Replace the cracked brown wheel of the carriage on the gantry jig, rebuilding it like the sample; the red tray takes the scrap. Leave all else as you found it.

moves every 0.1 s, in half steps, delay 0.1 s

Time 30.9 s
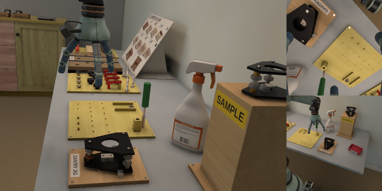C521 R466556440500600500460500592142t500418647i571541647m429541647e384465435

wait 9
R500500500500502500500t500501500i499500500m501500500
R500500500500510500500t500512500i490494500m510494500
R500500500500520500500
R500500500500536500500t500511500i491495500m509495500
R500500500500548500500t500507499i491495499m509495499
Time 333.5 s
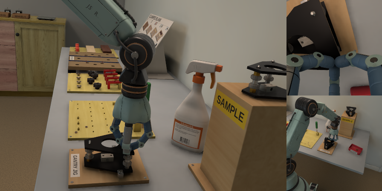C521 R497594408500600500579500439002t500492633i508505633m493505633e424485416

R500502500500520500500
R500502500500524500500
R502502500500524500500t500516486i479488479m519488481
R502502500500516500500t500506496i491496494m507495495
Rt500499500i500501500m499500500
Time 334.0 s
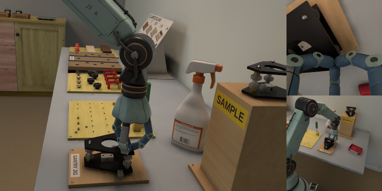C521 R497594408500600500568500427002t500491633i509505633m493505633e424485416

Rt500497500i502502500m497501500
Rt500495500i504503500m495502500
Rt500493500i506504500m493503500
Rt500495500i503502500m495502500
Rt500498500m498501500
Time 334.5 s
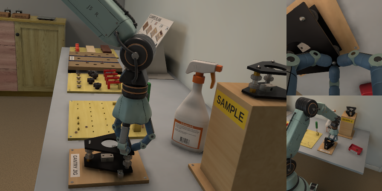C521 R497594408500600500567500426013t500485633i513508633m488507633e424486416

R500496500
R500484500
R496474504500494500500
R479476523500468500500
R460488544500438500500
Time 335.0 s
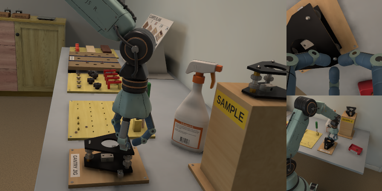C521 R496591409500600500571500429015t500485633i513508633m487508633e423484416

R447498560500414500500
R437506567500400500500
R433510571500396500500
R435514571500396500500
R435520571500396502500
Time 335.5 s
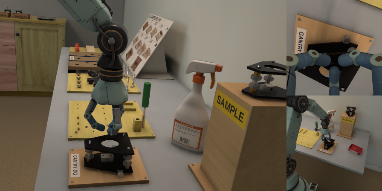C521 R480591426501600500600499509015t500485633i513508633m487508633e412476422

R433528571500394502500
R433532571500394502500
R435530569502398502500
R441528565502404502500
R448526556500416500500
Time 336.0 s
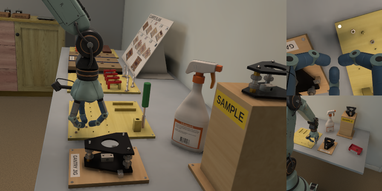C521 R462599445500600500547500588015t500485633i513508633m487508633e405473429

R462520542500438500500
R475512525502462502500
R489506512502482502500
R496502504
R500500500500500500500
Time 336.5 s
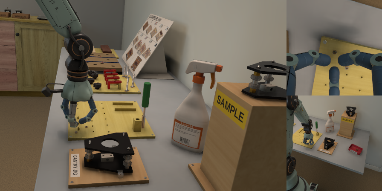C521 R454603454500600500506500600015t500485633i513508633m487508633e404473432

hold
R500502500
R498510500
R498520500
R500528498
R500530500
R498526500
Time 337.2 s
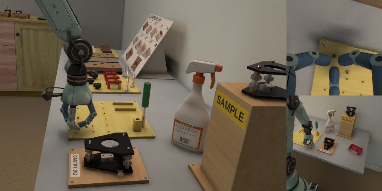C521 R454607453500600500507500600015t500485633i513508633m487508633e406475433

R500520500
hold
hold
R500502500t500505500i496497500m504497500
hold
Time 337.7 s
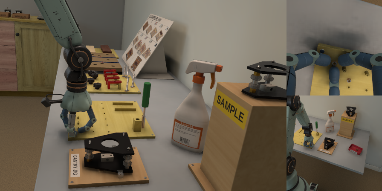C521 R454611453500600500507500600015t500485633i513508633m487508633e409477434

Rt500505500i496497500m504497500
Rt500505500i496497500m505498500
Rt500505500i496498500m505498500
Rt500500499i499500500m501500500
R500502500t500501498i497498497m503498497
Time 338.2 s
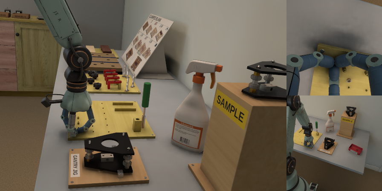C521 R454611453500600500507500600003t500491633i509505633m492505633e409477434

Rt500502497i495497495m504497495
Ri495498496m504498496
Ri496498497
Rm504498497
Rt500503498i495497496m505497496
Rt500504498i494497496
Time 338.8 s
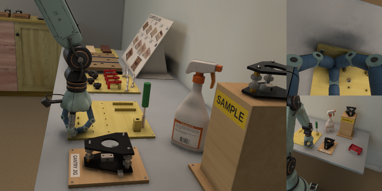C521 R454611453500600500507500600002t500491632i508505632m492504632e409477434

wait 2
R500492500
R502482498
R504470492500492500500
R507462482500484500500
R515466467500472500500
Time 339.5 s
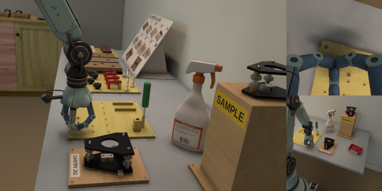C521 R454606452500600500503500600002t500491632i508505632m492504632e407475433

R518474457500464500500
R520478453500460500500
R520480453498460500500
R520480453498460500500
R520478453500460500500
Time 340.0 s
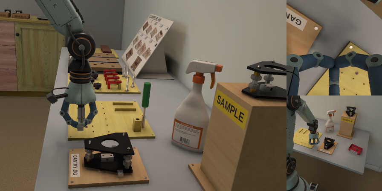C521 R459600440500600500468500595002t500491632i508505632m492504632e404472428

R520478453500460500500
R520480453498460500500
R520480453498460500500
R520478453500458500500
R520480455500460500500
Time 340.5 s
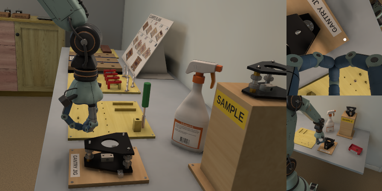C521 R465594427500600500435500576002t500491632i508505632m492504632e403471424

R520480455500460500500
R520480453498458500500
R520480453498460500500
R516482461500468500500
R513486471500476500500
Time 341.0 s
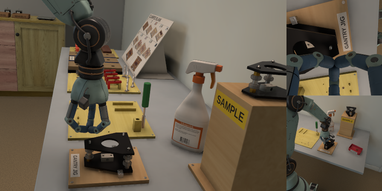C521 R470588415500600500412500547002t500491632i508505632m492504632e403471420

R505494484500486500500
hold
R500500500
hold
R500502502498498498500
R500512502498494498500
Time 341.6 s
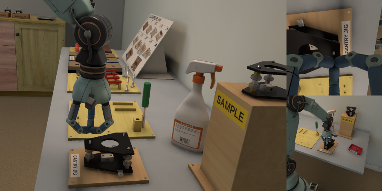C521 R471587412500600500408500539002t500491632i508505632m492504632e404471419

R502522500500490500500
R502526500500490502500
R500524500500494500500
R498516500
R498510500
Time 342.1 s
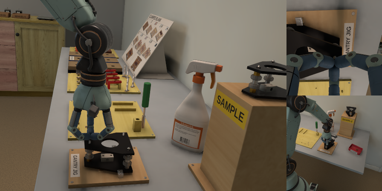C521 R472592412500600500405500532002t500491632i508505632m492504632e407473419

R500508500
R502508500
hold
hold
R500502500500524500500t500505496i492494494m508494494
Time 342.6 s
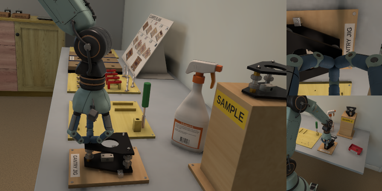C521 R472594412500600500405500532002t500491632i508505632m492505632e408473419

R500502500500552500500t500506496i491494493m510494493
R500502500500580500500
R500502500500604500500
R500502500500612500500t500507495
R500502500500612500500
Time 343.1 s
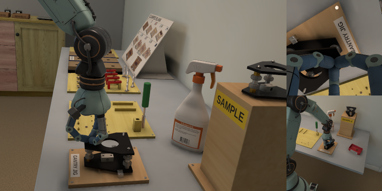C521 R472594412500600500437500578002t500491632i508505632m492504632e407473419

R500502500500614500500
R500502500500616500500
R500502500500616500500
R500502500500614500500
R500502498500614500500
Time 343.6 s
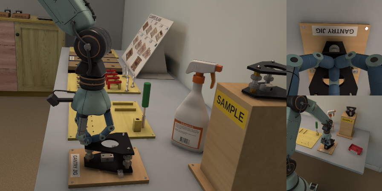C521 R472594412500600500538500592002t500491632i508505632m492504632e407473419

R500502498500614500500
R500502500500612500500
R500502500502612500500
R500502498502614500500
R500502498500614500500
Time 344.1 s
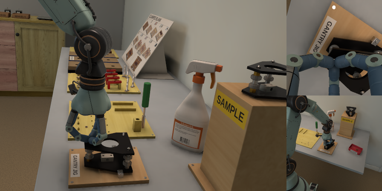C521 R472594412500600500599500512002t500491632i508505632m492504632e408473419

R500502498500614500500
R500502498500614500500
R500502498500614500500
R500502498500614500500
R500502498500614500500
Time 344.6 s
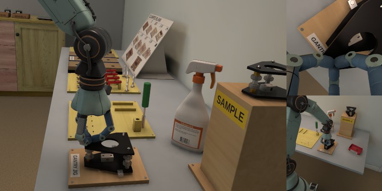C521 R472594412500600500558500419002t500491632i508504632m492504632e407473419

R500502498500614500500
R500502498500614500500
R500502498500614500500
R500502498500614500500
R500502498500616500500
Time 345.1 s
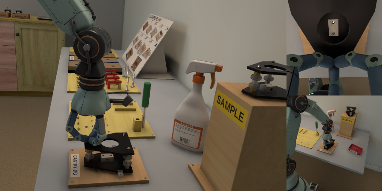C521 R472594412500600500457501410002t500491632i508504632m492504632e407473419

R500502498500614500500
R500502500500608500500t500505496i493496494m507495494
R500502500500578502500t500502499i497498498m503498498
R500502498500542502500t500499500i501500500m499500500
R500502498498508500500t500497500i503502500m497502500
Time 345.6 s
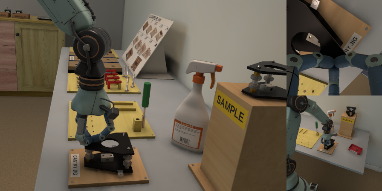C521 R472594412500600500401500483002t500491632i508504632m492504632e407473419

R500502500498480500500
R500502500500440500500
R502500500502406500500t500499500
R500498500500394500500
R500500500500392500500t500499501i500500501
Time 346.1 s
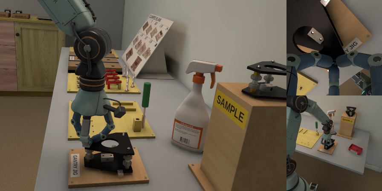C521 R472594412500600500414500449008t500488632i511506632m489506632e408473419

R500500500500390500500
R500500500500388500500
R500500500500390500500
R500500500500390500500m500501501
R500500500502390500500
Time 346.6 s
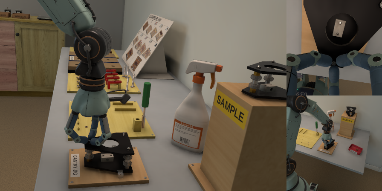C521 R472594412500600500501500400009t500487633i511506633m489506632e408473419

R500500500502388500500
R500500498500388500500
R500500500498390500500
R500500500500388500500
R500498500500390500500
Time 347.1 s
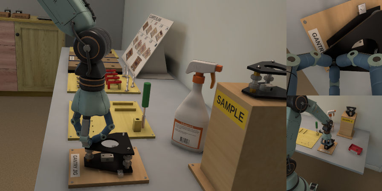C521 R472594412500600500587500451010t500487633i511506633m489507633e408473419

R500500500500390500500
R500500500500390500500
R500500500500388502500
R500500500500388500500
R500500500500390500500
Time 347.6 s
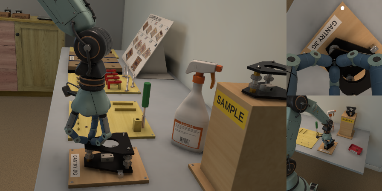C521 R472594412500600500586500551010t500487633i511506633m489507633e408473419

R500500500500392500500
R502500500500392500500
R500500500500388500500
R500500500500388500500
R500500500500396500500t500505500i495498500m505497500
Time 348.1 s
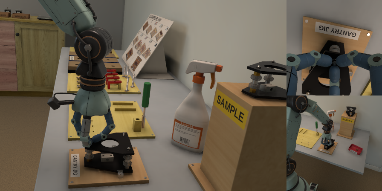C521 R472594412500600500499500600010t500487633i511506633m489507633e408473419

R500500500500426500500
R500500500500458500500t500505500i495497500
R500500500500482500500t500505499i500500499m500499499
Rt500503497i496497496m505497496
Rt500503497i494497495m506497495
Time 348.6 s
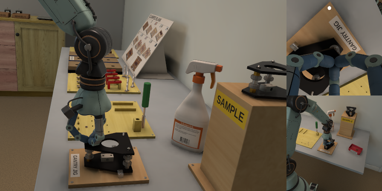C521 R472594412500600500443500582003t500492633i508505634m491505634e408473419

Rt500503497i494496496m507496496
R500502500500502500500
R500502500500512500500i493496496m507497496
R500502500500528500500
R500502500500560500500t500505497i492496495m509496495
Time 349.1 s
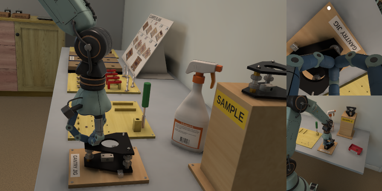C521 R472594412500600500446500584002t500492633i508504633m492504633e408473419

R500502500500594500500t500506496i491496494m509496494
R500502500500610500500i490495493m510496493
R500502500500612500500
R500502500500612500500t500507495i489494492m512495492
R500502500500612500500
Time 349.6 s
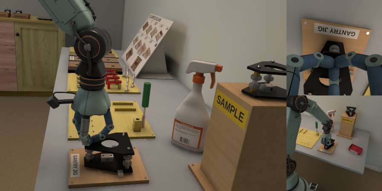C521 R472594412500600500524500597002t500492633i508504633m492504633e408473419

R502502500500612500500t500508494i488494491m513494491
R502502500500612500500
R502502500500612500500
R502502500500612500500
R502502498500612500500
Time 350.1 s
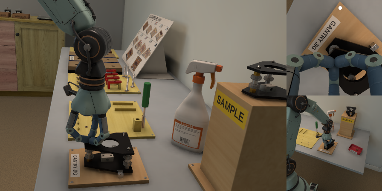C521 R471594412500600500596500527002t500492633i508504633m492504633e408473419

R502502498500612500500
R502502498500612500500
R502502498500614500500
R502502498500612500500
R500502498500612500500t500509494m513495491
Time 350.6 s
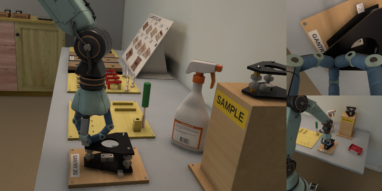C521 R472594412500600500572500430002t500492633i508504633m492504633e408473419

R500502498500612500500
R500502498500612500500
R500502498500614500500
R500502498500612500500
R500502498498612500500
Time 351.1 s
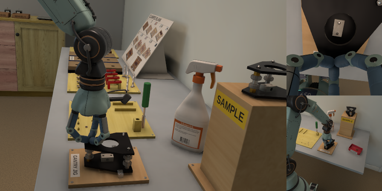C521 R472594412500600501475501403002t500492633i508504633m492504633e408473419

R500502498498612500500
R500502498500612500500
R500502498500608500500t500507495i490496493m511497493
R500502498500578500500t500502499i497498498m504499498
R500502498500542500500t500499500i501500500m499500500
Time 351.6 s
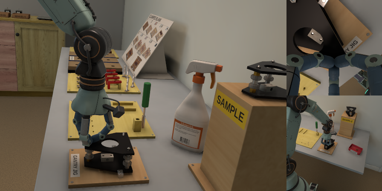C521 R472594412500600500404500472002t500492633i508504633m492504633e408473419

R500502498500508500500t500496500i503502500m497502500
R500502498500478500500t500495500i504502500m496502500
R500502500500438500500
R500500500500402500500
R500500500500386500500
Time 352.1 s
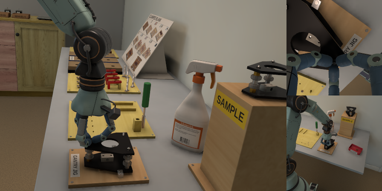C521 R472594412500600500406500467009t500487633i511506633m489506633e408473419

R500500500500384500500
R500500500500384500500m501500500
R500500500500382500500m501500499
R500500500500382500500
R500500500500384500500
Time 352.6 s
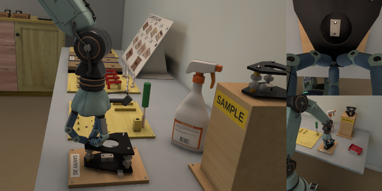C521 R472594412500600500486500401011t500487633i512506633m488506633e408473419

R500500500500382500500
R500500500500382500500
R500500500500384500500
R500500500500384502500
R500500500500382502500
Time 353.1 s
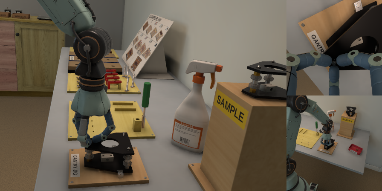C521 R472594412500600500582500443010t500487633i512506633m489506633e408473419

R500500500500384500500
R500500500500384500500
R500500500500382500500
R500500500500384500500
R500500500500392500500t500505500i495498500m504498500
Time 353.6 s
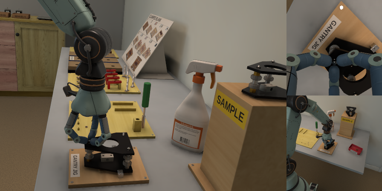C521 R472594412500600500587500549010t500487633i512506633m489506633e408473419

R500500500500422502500
R500500500500458502500t500505500m504498500
R500500500500492500500t500505500i499500499
R500500500500522500500t500502498i497498497m502499498
R500502500500564500500t500503497i494496495m505497496
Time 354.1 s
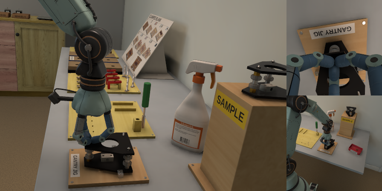C521 R472594412500600500546500589003t500491633i509505634m491505633e408473419

R500502500500600500500
R500502500500614500500
R500502500500618500500t500504497i494497496m506497496
R502502500500616500500i493496496m507497496
R502502500500618500500t500505496i492496495m508497495
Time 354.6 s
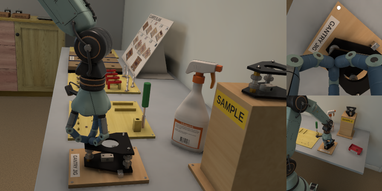C521 R471594412500600500597500523002t500491632i508505633m492504632e408473419

R500500500500616500500t500506496
R500502498500616500500i492495494m509497494
R500502498498616500500t500507495i491495493m510496493
R500502498498616500500
R500502498500616500500t500508494i489494492m511496492
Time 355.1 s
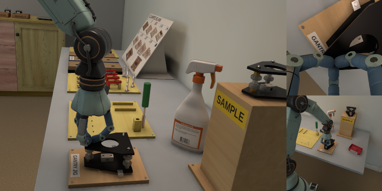C521 R472594412500600500563500423002t500491632i508505633m492504632e408473419

R500502498500618500500
R500502498500618500500
R500502498500616500500
R500502498500618500500
R500502498500618500500
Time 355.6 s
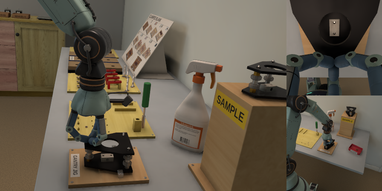C521 R472594412500600500460500408002t500491632i508505633m492504632e408473419

R500502498498616500500
R500502498498610500500t500506496i492495495m509497494
R500502498500578500500t500502499i497498498m503499498
R500502498500542500500t500499500i501500500m499500500
R500502498500518500500t500496500i503502500m497502500
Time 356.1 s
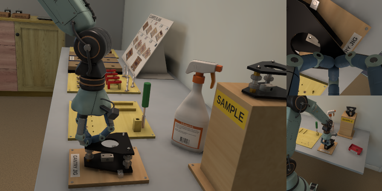C521 R472594412500600500401500484002t500491633i508505633m492504633e408473419

Ri504502500m497502500
hold
hold
R500500502500488500500t500499500
R500500500500472500500m500501500
